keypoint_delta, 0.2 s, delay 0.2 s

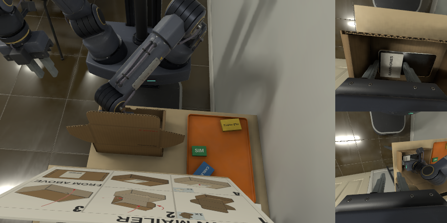R -292 606 460, 22 97 -6, 97 -23 -4, 31. L -118 865 403, 0 100 0, 100 0 -5, 65. Base. Camera 890, 5 87 50, 100 -6 0

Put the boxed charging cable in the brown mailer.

R500500500 L501478501499500500499500500 B500500500
